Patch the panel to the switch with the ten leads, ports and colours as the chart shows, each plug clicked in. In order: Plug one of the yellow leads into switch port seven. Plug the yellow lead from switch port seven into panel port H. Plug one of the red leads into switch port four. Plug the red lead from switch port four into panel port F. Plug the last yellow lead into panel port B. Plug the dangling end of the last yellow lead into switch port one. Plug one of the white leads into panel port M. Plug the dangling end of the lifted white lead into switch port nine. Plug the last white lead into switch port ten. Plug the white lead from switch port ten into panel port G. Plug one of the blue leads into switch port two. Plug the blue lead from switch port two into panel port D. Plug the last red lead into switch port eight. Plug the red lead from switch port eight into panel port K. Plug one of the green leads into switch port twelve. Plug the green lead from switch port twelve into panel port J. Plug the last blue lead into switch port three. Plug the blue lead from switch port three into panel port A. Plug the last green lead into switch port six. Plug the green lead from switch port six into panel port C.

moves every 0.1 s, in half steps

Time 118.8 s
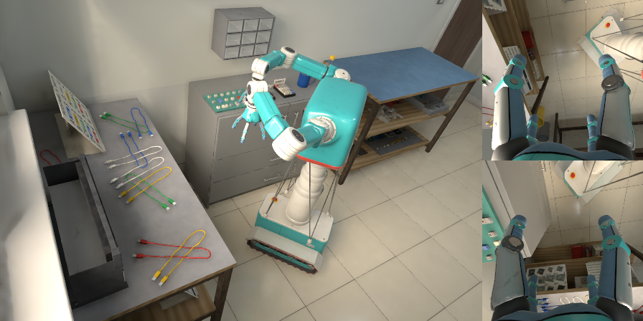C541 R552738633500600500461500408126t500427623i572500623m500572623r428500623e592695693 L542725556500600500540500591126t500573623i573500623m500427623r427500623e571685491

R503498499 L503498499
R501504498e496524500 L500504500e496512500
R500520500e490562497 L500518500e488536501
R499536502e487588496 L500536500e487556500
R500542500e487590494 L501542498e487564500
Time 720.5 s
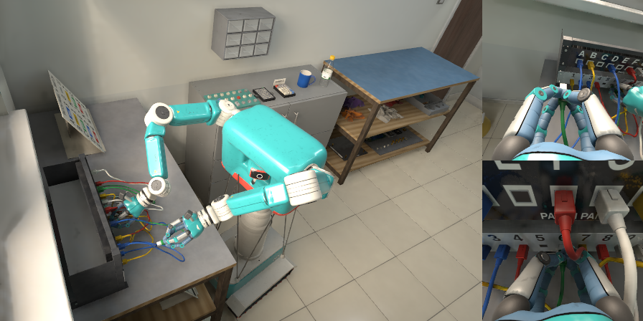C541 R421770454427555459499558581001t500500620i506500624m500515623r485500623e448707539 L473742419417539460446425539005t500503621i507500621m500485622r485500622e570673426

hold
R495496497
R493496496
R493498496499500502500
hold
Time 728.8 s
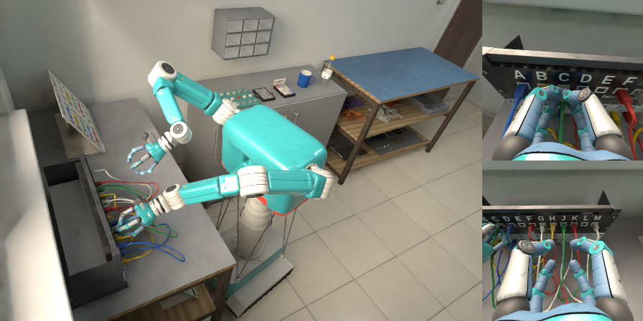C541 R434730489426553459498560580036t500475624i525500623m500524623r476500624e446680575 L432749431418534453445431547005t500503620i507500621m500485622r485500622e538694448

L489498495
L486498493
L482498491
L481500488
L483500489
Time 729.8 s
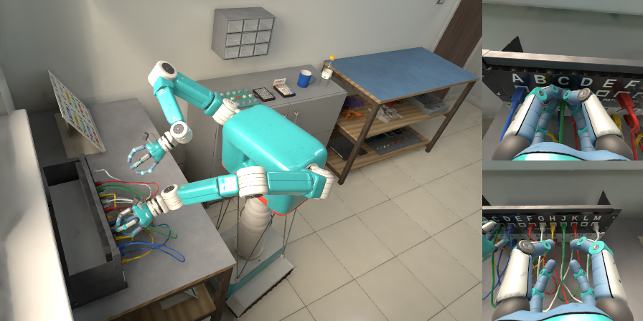C541 R434730489426553459498560580036t500475624i525500623m500524623r476500624e446680575 L431749431418534453445431547005t500503620i507500621m500484622r485500622e537695448

hold
hold
L496498498
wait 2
R505504525499492497500 L502498501
R510508552500484496500 L504498502
R511510563502480496500
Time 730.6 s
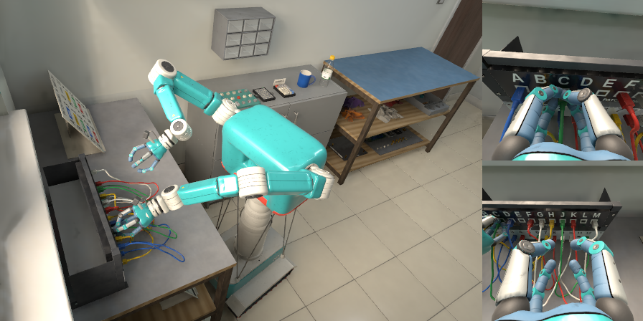C541 R435731494429554455495560580036t500475624i525500623m500524623r476500624e445681583 L431749431418534453445431547005t500503620i507500621m500484622r485500622e538695448

R514508556502482496500 L501498503t500480483i468500471m500535472r534500473
R510504534501488498500 L499498502t500488490i477500481m500527481r526500482
Lt500505499i497500496m500510494r509500495
Lt500517503i513500502m500496501r495500501
Lt500518503i515500502m500493501r493500501
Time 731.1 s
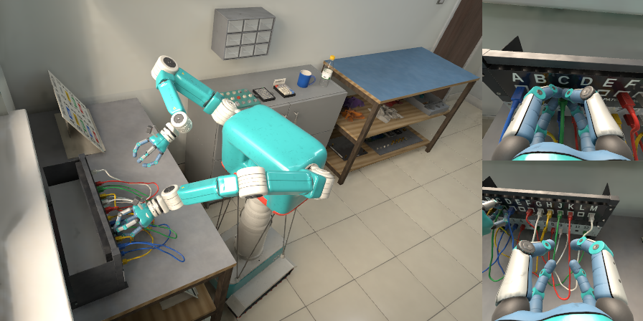C541 R437733502434555449488559580036t500475624i525500623m500524623r476500624e445683594 L431749431418534453445431547011t500508620i509500620m500484622r484500622e537695448

Lm500493501r493500501
Lt500506501m500493501r494500501
Lr495500501
Lr495500501
L504498502t500503501
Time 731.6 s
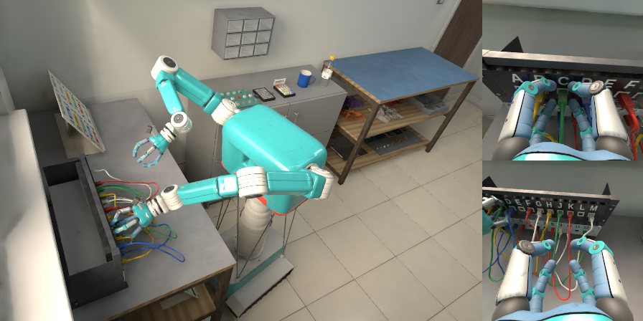C541 R437733502434556449488559580036t500475624i525500623m500524623r476500624e445683594 L430749431418534454445431547030t500520622i522500623m500477623r477500623e537695448

hold
L505496503
L508496506r499500500
L519492512t500499500
L531488518t500499500m500499500
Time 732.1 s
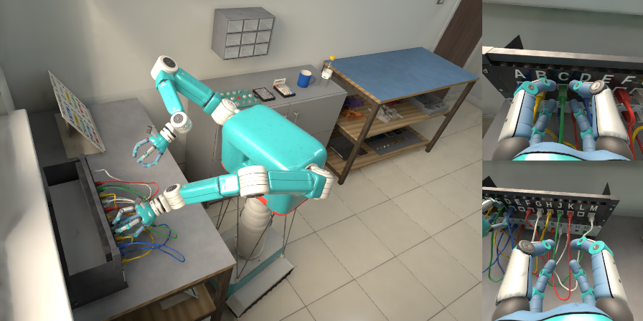C541 R437733502434556449488559580036t500475624i525500623m500524623r476500624e445683594 L433748432418534454445431547032t500522623i522500623m500476623r476500623e538693448

L542480523r501500500
L550476529m500501500
L557466533m500502500r502500500
L565458535501502498500t500503500i503500500m500499500r499500500
L579454530504506488500
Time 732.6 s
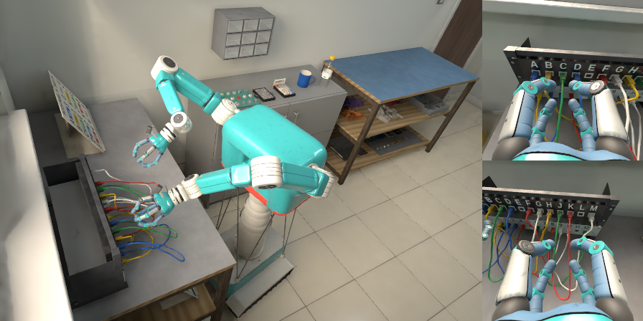C541 R437733502434556449488559580036t500475624i525500623m500524623r476500624e445683594 L449740440418535455445431547033t500523623i523500623m500477623r477500623e546680445

L591454523505512480500
L593460511508516475500e584418488
L584470502509518473500
L561478499507516477500
L538486499505510485500
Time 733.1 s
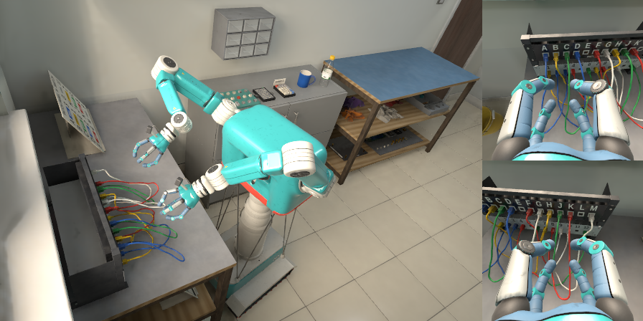C541 R437733502434556449488559580036t500475624i525500623m500524623r476500624e445683594 L469733442422554469438440551036t500525623i525500623m500475623r476500623e566661443

L518492500
L504496500501502498500
L500498500
hold
hold
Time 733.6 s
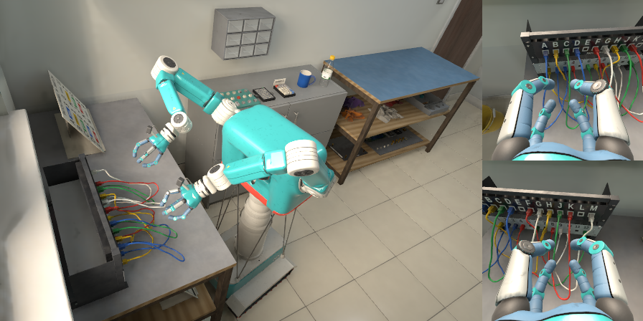C541 R437733502434556449488559580036t500475624i525500623m500524623r476500624e445683594 L471733442423556470438441551036t500525623i525500623m500475623r476500623e569659442

hold
hold
hold
hold
hold
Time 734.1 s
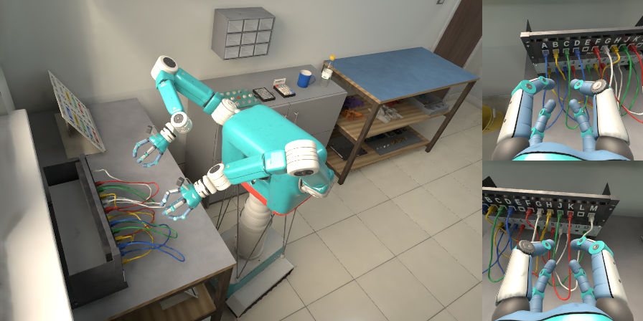C541 R437733502434556449488559580036t500475624i525500623m500524623r476500624e445683594 L471733442423556470438441551036t500525623i525500623m500475623r476500623e569659443

done
